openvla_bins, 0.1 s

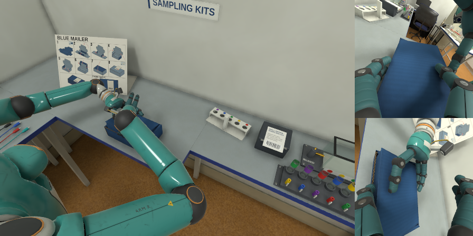R -212 -15 833, -23 -11 97, 37 -93 -2, 126, tips 0 -87 138, 12 87 138, -12 87 139. L -204 4 886, 75 65 -14, -45 34 -83, 96, tips 0 54 146, 12 -55 147, -12 -63 146. Base. Camera 724, -1 -69 -72

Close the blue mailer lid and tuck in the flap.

128 130 124 128 130 129 255 128 126 127 128 124 130 128 124 130 127 130 128 130 129 129 198 128 130 128 128 126 128 128 128 128 128 128 128
